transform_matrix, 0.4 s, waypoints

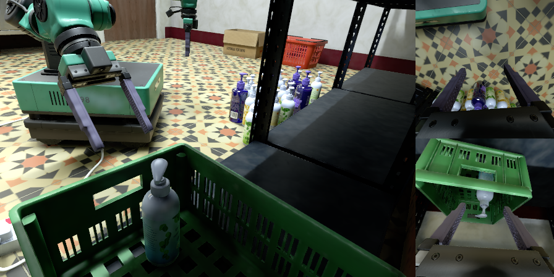R 259 -637 300, 49 -45 -75, 68 74 0, 80. L 329 181 301, 0 0 -100, 0 100 0, 80. Camera 375 -1008 492, 5 88 -47, 100 -3 6
right matrix: -0.553 0.676 0.487 0.259 0.504 0.737 -0.451 -0.637 -0.664 -0.004 -0.748 0.300; gripper: 0.080
left matrix: -1.000 -0.001 -0.003 0.329 -0.001 1.000 0.001 0.181 0.003 0.001 -1.000 0.301; gripper: 0.080

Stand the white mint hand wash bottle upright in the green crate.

right matrix: -0.519 0.672 0.529 0.231 0.467 0.741 -0.483 -0.612 -0.716 -0.004 -0.698 0.306
left matrix: -1.000 -0.001 -0.002 0.329 -0.001 1.000 0.001 0.181 0.002 0.001 -1.000 0.301
